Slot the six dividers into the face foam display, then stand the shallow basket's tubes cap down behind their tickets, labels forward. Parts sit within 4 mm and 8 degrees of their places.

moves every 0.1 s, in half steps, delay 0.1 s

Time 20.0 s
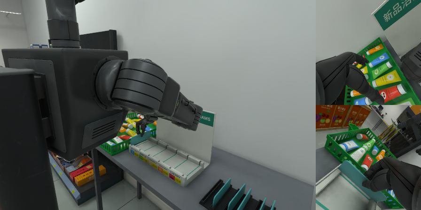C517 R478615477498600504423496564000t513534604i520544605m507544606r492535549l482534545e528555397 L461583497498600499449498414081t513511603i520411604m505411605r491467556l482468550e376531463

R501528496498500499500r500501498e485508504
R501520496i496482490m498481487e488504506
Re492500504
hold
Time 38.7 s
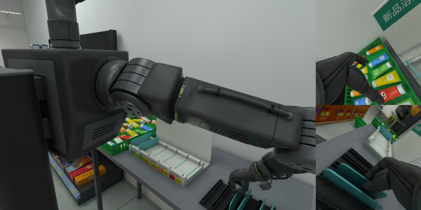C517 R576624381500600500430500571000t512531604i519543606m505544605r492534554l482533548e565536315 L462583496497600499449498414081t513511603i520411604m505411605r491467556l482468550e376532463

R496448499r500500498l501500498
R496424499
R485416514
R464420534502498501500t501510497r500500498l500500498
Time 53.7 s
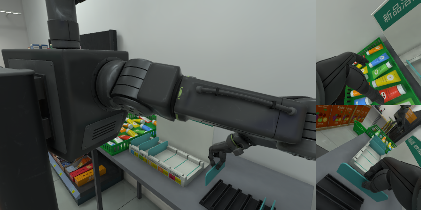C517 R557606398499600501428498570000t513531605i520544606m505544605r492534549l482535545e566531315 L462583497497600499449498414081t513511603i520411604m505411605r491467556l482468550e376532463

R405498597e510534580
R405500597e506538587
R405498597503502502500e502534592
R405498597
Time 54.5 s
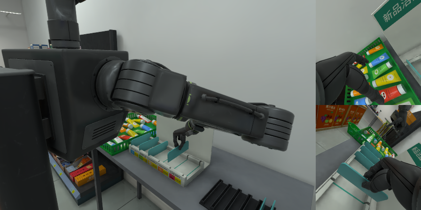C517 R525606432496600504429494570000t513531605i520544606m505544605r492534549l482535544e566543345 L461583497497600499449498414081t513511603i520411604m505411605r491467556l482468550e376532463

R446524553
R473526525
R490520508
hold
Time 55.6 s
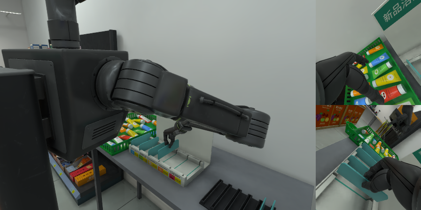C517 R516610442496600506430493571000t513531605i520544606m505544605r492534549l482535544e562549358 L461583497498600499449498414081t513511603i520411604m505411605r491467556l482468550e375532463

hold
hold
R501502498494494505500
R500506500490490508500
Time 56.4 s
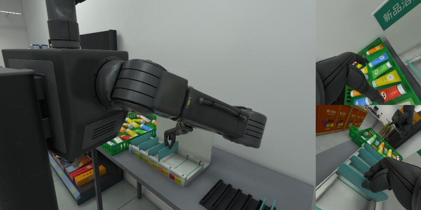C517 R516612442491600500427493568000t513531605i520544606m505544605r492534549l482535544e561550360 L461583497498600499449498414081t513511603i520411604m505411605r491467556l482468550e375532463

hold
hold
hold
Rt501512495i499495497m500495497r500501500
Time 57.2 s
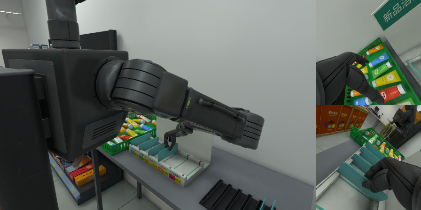C517 R516615442490600499426494567000t512533604i519544605m505543605r492535549l482535544e560551360 L461583497498600499449498414081t513511603i520411604m505411605r491467556l482468550e375532463

R498530496501500498500e493510507
R498524496r500500499
hold
R498508496500500500500
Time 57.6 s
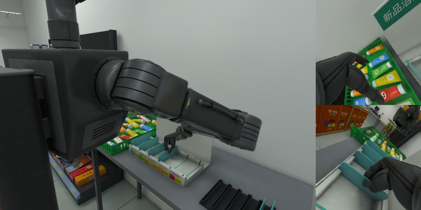C517 R516619442491600499426494567000t513534604i520543605m505543605r491536548l482535543e559553361 L461583496498600499449498414081t513511603i520411604m505411605r491467556l482468550e375532463

hold
hold
hold
R499506497t502519492i497490496m499490495
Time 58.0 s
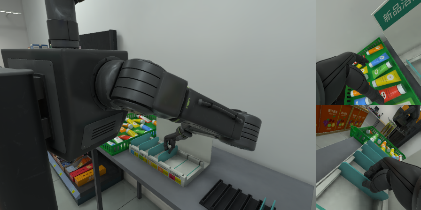C517 R516619442491600499426493567000t513534604i520543605m505543605r491536547l482535543e559553361 L461583496498600499449498414081t513511603i520411604m505411605r491467556l482468550e376532463

R499504497t501500500i500499500m500499500
Rt500499500i500501500m500501500
R499498497t500499500i500501500m502501500
R499482497t500499499i500502499m501502499
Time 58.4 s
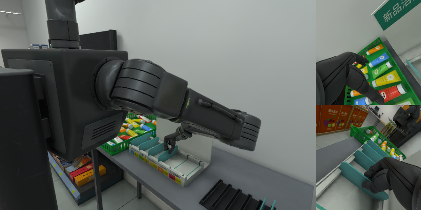C517 R516619442491600499426494567002t513531604i521545606m504545605r491536547l482535543e559553361 L461583497498600499449498414081t513511603i520411604m505411605r491467556l482468550e376532463

R502462494t500498499i500503499m501503499
R516450477t500494500i500508500m500507500r500500501l500500501
R535448456501500498500i500507500r500498505l501498503
R561464430t500498501l500498504
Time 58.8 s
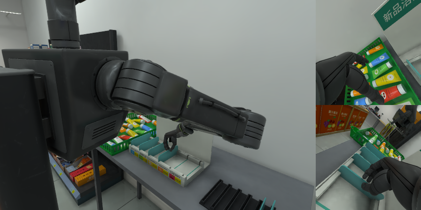C517 R517613440491600499426494567010t513527604i521550605m505550605r491535548l482535544e561550359 L461583497498600499449498414081t513511603i520411604m505411605r491467556l482468550e375532463

R577484410499500497500i499501500m500502500r500499503l500499502
R587496400499500497500r500500502l500500501e524468402
R589500396501500496500r500500502l500500501e518466400
R590502395e511464403
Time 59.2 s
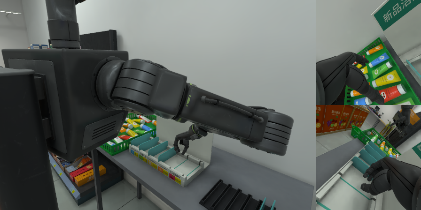C517 R531610425493600500426495567014t513526605i520553605m505553605r492534553l482533547e566545344 L461583496498600499449498414081t513511603i520411604m505411605r491467556l482468550e375532463

R590502395499500497500r500500502l500500501
R590502395499500497500r500500502l501500501
R589502396499500497500l501500501
R589502396499500494500l501500501
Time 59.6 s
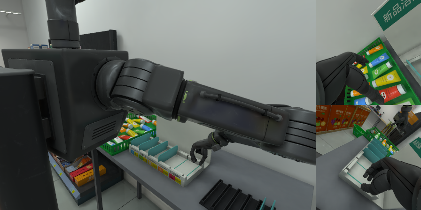C517 R547610407494600500426496568014t513526605i520553605m505553605r492534555l482533548e567539327 L461583496498600499449498414081t513511603i520411604m505411605r491467556l482468550e375532463

R591500397l500500502
R592500396
R592500396499500497500l500500501
R589502396501500496500
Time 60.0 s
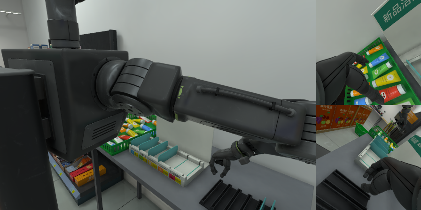C517 R563611389496600500426497568014t513526605i520553605m505553605r492534556l482533550e566533315 L462583496498600499449498414081t513511603i520411604m505411605r491467556l482468550e376532463

R589502396499500494500
R588502398
R583502402498500496500
R564512422499500497500
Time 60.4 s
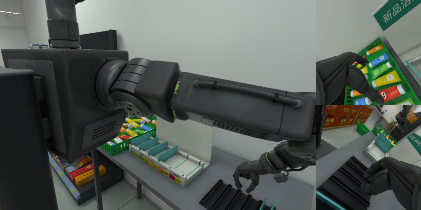C517 R579611372499600500426499568014t513526605i520553605m505553605r492534556l482533550e564528308 L462583496498600499449498414081t513511603i520411604m505411605r491467556l482468550e376532463

R540520450499500497500
R520518475
hold
R499502497
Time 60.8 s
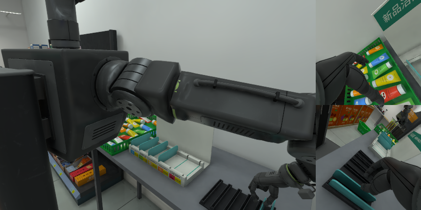C517 R587614363500600500427499568014t513526605i520553605m505553605r492534556l482533550e563528307 L462583496497600499449498414081t513511603i520411604m505411605r491467556l482468550e376532463

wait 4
R497498501
hold
hold
hold
R494510501
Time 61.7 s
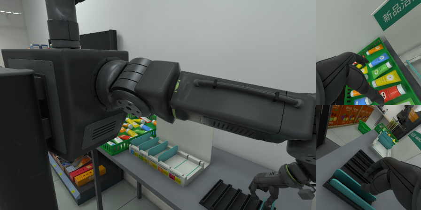C517 R587614363500600500426500568014t513526605i520553605m505553605r492534556l482533550e563528307 L462583496497600499449498414081t513511603i520411604m505411605r491467556l482468550e376532463

R493522503
R494534501
R497538501
R497538501
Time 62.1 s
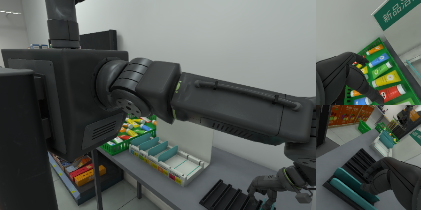C517 R586619364500600500426500568014t513526605i520553605m505553605r492534556l482533550e564530308 L462583496497600499449498414081t513511603i520411604m505411605r491467556l482468550e376532463

R497532501
R496520499
hold
R498502499
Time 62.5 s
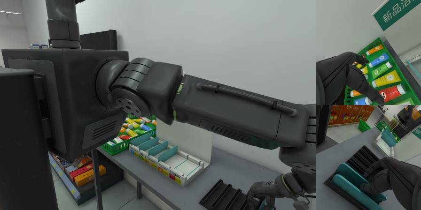C517 R586624364500600500427500568014t513526605i520553605m505553605r492534556l482533550e564533311 L462583496497600499449498414081t513511603i520411604m505411605r491467556l482468550e376532463

hold
hold
hold
Rt500505500i500495500m500495500
hold
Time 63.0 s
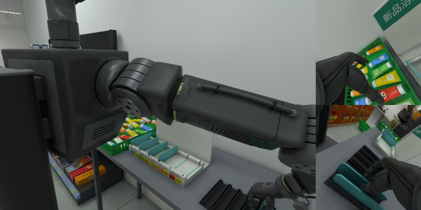C517 R586624364500600500427500568014t513526605i520553605m505553605r492534556l482533550e564534311 L462583496497600499449498414081t513511603i520411604m505411605r491467556l482468550e376532463

Rt500505500i500495500m500495500
Rt500505500i500495500m500495500
Rt500505500i500495500m500495500
Rt500502500i500495500m500495500
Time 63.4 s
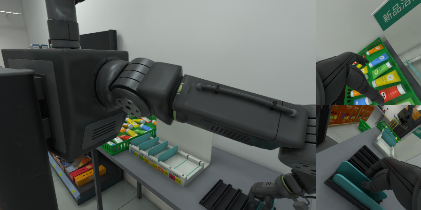C517 R586624364500600500427500568003t513532605i520547606m505547605r492534556l482533550e564534311 L462583496497600499449498414081t513511603i520411604m505411605r491467556l482468550e376532463

Rt500504498i500498499m500499499
Rt501509496i499497498m500498498r500500498l500500498
R498490499t501510496l501500498
R498474499t501510497i499496498m500496498r500500497
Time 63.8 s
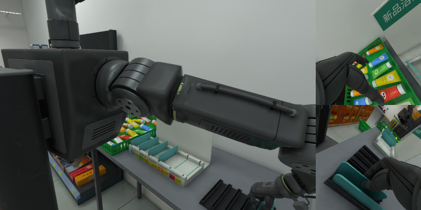C517 R586624364500600500427500568000t513533604i520545606m505546605r492534555l482533549e564534311 L462583496497600499449498414081t513511603i520411604m505411605r491467556l482468550e376532463

R497450501t501508498i499495498m500495498l501500498
R496428499
R486416510r500500498l500500498
R469418530
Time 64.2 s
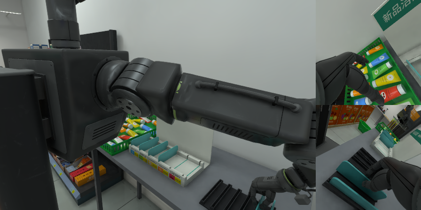C517 R586617364500600500427500568000t513533605i520545605m506546605r492534552l483533547e564530308 L462583496497600499449498414081t513511603i520411604m505411605r491467556l482468550e376532463

R450436555502500501500
R432464577t501509497r500500498l500501498
R420484591502502504500
R414496596
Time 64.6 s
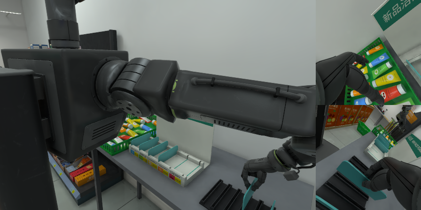C517 R579606372500600500427500568000t513533605i520545605m506545605r492533551l482533546e563525305 L462583496497600499449498414081t513511603i520411604m505411605r491467556l482468550e376532463

R413498598502502504500e514528539
R413498598r500501499l500501499e514532546
R413498598503502502500e516530555
R411498596505502503500e514534561
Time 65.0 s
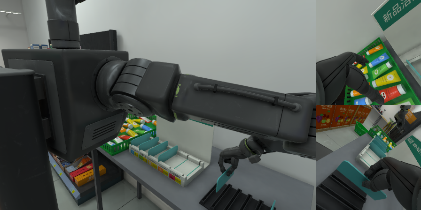C517 R564606389498600501427498569000t513533605i520545605m506545605r492534549l482534544e565529311 L462583496497600499449498414081t513511603i520411604m505411605r491467556l482468550e376532463

R413498598
R413498598r500501499
R414498596502500504500
R414498596502502504500
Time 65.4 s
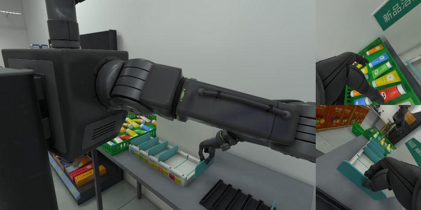C517 R549606406497600502428496569000t513533605i520545605m506545605r492535548l482535544e567535322 L462583496497600499449498414081t513511603i520411604m505411605r491467556l482468550e376532463

R414498596
R415500594503502502500
R429510577
R453522550
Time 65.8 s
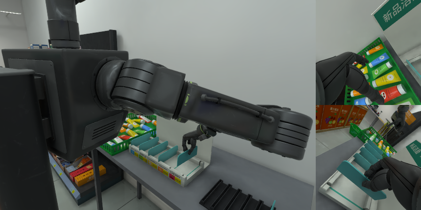C517 R535606423495600503428494570000t513533605i520545605m506545605r492535548l482535543e567542337 L462583497497600499449498414081t513511603i520411604m505411605r491467556l482468550e376532463

R476524524
R490518508
hold
hold
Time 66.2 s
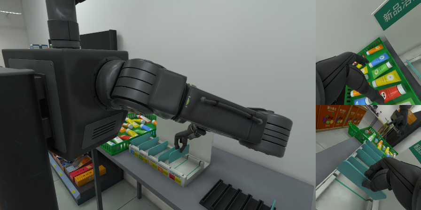C517 R528610430494600503429493570000t513533605i520545605m506545605r492535548l482535543e565546345 L461583497498600499449498414081t513511603i520411604m505411605r491467556l482468550e375532463

R499500497502500501500
R499498497
hold
hold
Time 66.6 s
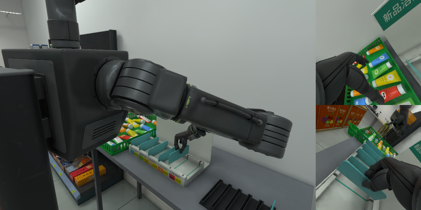C517 R528610430494600504429493570000t513533605i520545605m506545605r492535548l482535543e565547344 L461583497498600499449498414081t513511603i520411604m505411605r491467556l482468550e375532463

hold
hold
hold
R499498497
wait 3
R501506496502498497500
R502512494505496493500e501498503
R502518494505496493500
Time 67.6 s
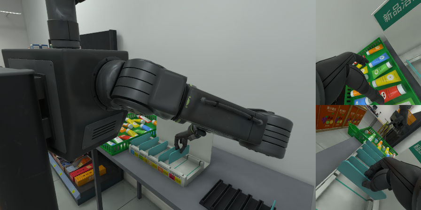C517 R529610430494600504428493569000t513533605i520545605m506545605r492535548l482535543e565547344 L461583497498600499449498414081t513511603i520411604m505411605r491467556l482468550e376532463

R501518496503496495500
R499516497
R499514497
hold
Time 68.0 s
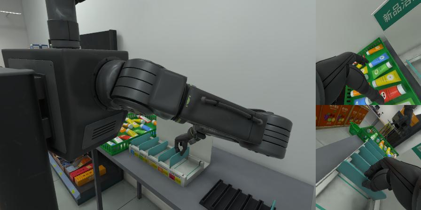C517 R529613429497600506427493568000t513533605i520545605m506545605r492535548l482535543e565547344 L461583497498600499449498414081t513511603i520411604m505411605r491467556l482468550e376532463

hold
hold
Rt502513496i499494499m499494497r500500501l500500501
R497500498t504524489i497489496m499488494l500499501
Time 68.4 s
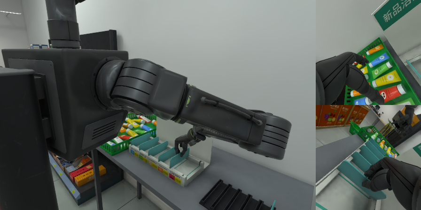C517 R529614429497600507427493568000t513533605i520545605m506545605r492535548l482535543e565548344 L461583497498600499449498414081t513511603i520411604m505411605r491467556l482468550e376532463

R497510498t506535479i495482491m498482489
R497520498t506537476i495480489m497481487r499501499l500500499
R499526497t506537476m496481488
R499528497i495481490
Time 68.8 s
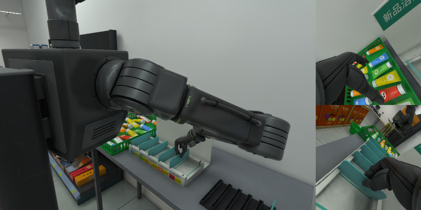C517 R529616429497600507427493568000t513535604i520545605m506545605r491536548l482534544e565548344 L461583497498600499449498414081t513511603i520411604m505411605r491467556l482468550e376532463

R499520497
Rr500500499
R499506497
hold
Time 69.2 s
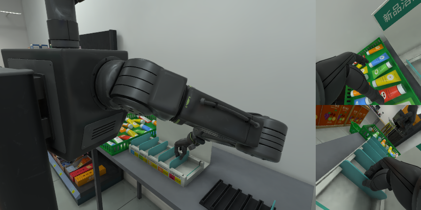C517 R529619429497600507427493568000t513535604i520545606m505544605r491536547l481535543e564550345 L461583496498600499449498414081t513511603i520411604m505411605r491467556l482468550e376532463

hold
Rt503520491i498490496m499490495
R499504497t499500500i500499500m500499500
R499502497t500499500i500501500m500501500
R499498497t500499500i499502500m500502500
R499482497t501499499i500502499m500502499
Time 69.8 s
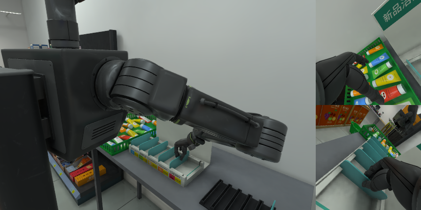C517 R529619429497600507427493568001t513532605i521546606m505546606r491536547l481535543e564550345 L461583497498600499449498414081t513511603i520411604m505411605r491467556l482468550e376532463

R502462494t500498500i500503500m500502500
R516450480t500493500i500506500m500506500r500500502l500500502
R536448459t500494500r500499503l500499503
R560464432498500499500t500496500r500498506
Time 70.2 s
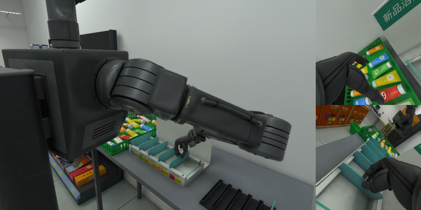C517 R530615428497600507427493568008t513530605i520550606m505549605r491536547l481535543e565548343 L461583497498600499449498414081t513511603i520411604m505411605r491467556l482468550e375532463

R578482413m500501500l501499504
R588496401r500500503
R592500399496500499500r500500502l500500502
R592500399r500500502l500500501
